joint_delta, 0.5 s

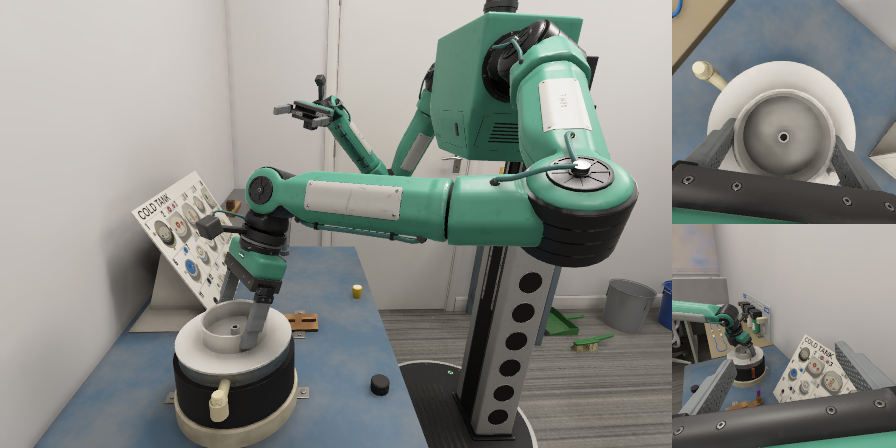R joints 17 15 -10 126 -110 62 -40, 532 -58 432, 44 89 -8, 88 -42 21, 110. L joints 31 58 -43 98 -137 77 63, 590 465 146, 29 20 -93, 54 -84 -1, 98. Torso joints 815. Base. Camera 466 941 471, -5 -95 -32, -100 4 4

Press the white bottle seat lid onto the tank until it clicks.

R504500500500499502503500 L497501501501508496501490 T498 B500500500
